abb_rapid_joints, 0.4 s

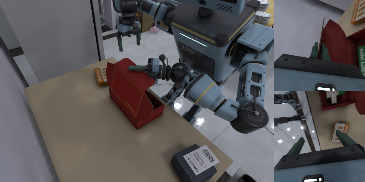R joints 149 55 -98 121 -66 90 -24, 415 -221 228, -1 9 -100, 100 -1 -1, 108. L joints 99 35 -76 123 3 -40 -18, 546 -32 237, 69 -72 -5, -7 1 -100, 11. Torso joints 351. Base. Camera 906 440 684, -46 -55 -70, -79 62 3
T_ROB_R: MoveAbsJ [149.1,54.8,-98.3,120.9,-66.1,90.0,-23.7], vmax, fine, tool0;
T_ROB_R: g_MoveTo 108.0;
T_ROB_L: MoveAbsJ [98.8,34.8,-75.9,122.8,2.9,-40.1,-17.6], vmax, fine, tool0;
T_ROB_L: g_MoveTo 10.8;
Set_torso [351.2];
Set_base [0.0,0.0,0.0];

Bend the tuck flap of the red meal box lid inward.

T_ROB_L: MoveAbsJ [98.6,34.8,-75.9,122.8,2.7,-40.0,-17.5], vmax, fine, tool0;
T_ROB_L: g_MoveTo 10.2;
Set_base [0.1,-0.2,0.0];
